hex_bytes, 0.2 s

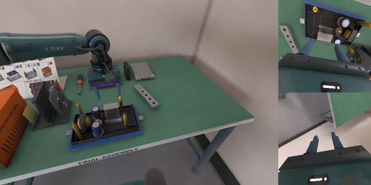R 438 229 149, 5 91 41, -12 -40 91, 43. L -122 345 388, 0 100 1, -97 1 -25, 70. Base. Head 6 41. Camera 1299, 0 65 76, 100 0 0

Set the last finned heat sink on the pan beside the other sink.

8008008008008008009AC7778E67AF8037E360095F800800800800800
